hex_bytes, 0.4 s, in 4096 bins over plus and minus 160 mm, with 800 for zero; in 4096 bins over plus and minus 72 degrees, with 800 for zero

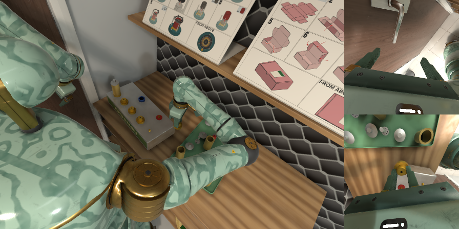R 75 633 489, 0 100 0, -44 0 -90, 26. L -420 489 502, -63 74 24, 60 65 -47, 110. Base. Camera 772, 6 76 64, 100 -8 0

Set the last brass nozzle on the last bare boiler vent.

4BB99E7008037FF5E3FF0800800800800800800000800800800
